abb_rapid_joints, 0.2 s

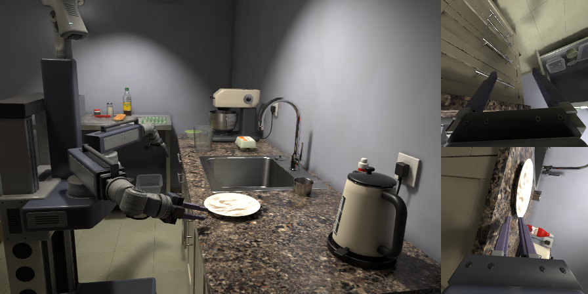R joints 61 10 10 67 -89 0, 446 -438 954, 82 42 -38, 34 18 92, 16. L joints 61 3 7 0 -55 0, 314 648 850, 28 50 -82, -87 48 0, 80. Torso joints 555. Camera 328 -1356 1396, 17 96 -24, 98 -17 3
T_ROB_R: MoveAbsJ [61.4,9.7,9.7,67.5,-88.7,0.5], vmax, fine, tool0;
T_ROB_R: g_MoveTo 16.5;
T_ROB_L: MoveAbsJ [61.0,2.7,7.2,-0.2,-55.1,0.1], vmax, fine, tool0;
T_ROB_L: g_MoveTo 80.0;
Set_torso [555.4];

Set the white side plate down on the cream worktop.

T_ROB_R: MoveAbsJ [58.6,9.5,9.5,65.7,-88.9,0.5], vmax, fine, tool0;
